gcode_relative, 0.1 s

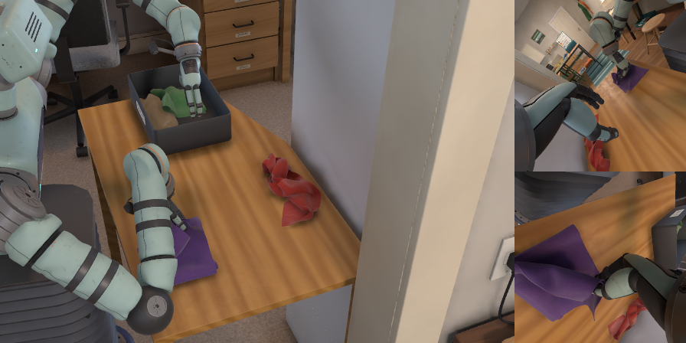R 397 -89 876, 48 -38 -79, -13 86 -49, 0, tips 13 33 105, 19 43 106, 3 40 106. L 459 158 1023, 1 -9 -100, -11 99 -9, 49, tips 12 -9 105, 18 -70 105, 4 -70 105. Base. Camera 353 -1146 1877, 16 76 -63, 98 -20 0

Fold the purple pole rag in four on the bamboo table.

T1 G91 G1 X-0.7 Y4.5 Z-6.5 A-1.4 B-0.4 C0.0 S0.0
T2 G91 G1 X0.0 Y0.0 Z0.0 A0.0 B0.0 C0.0 S49.4
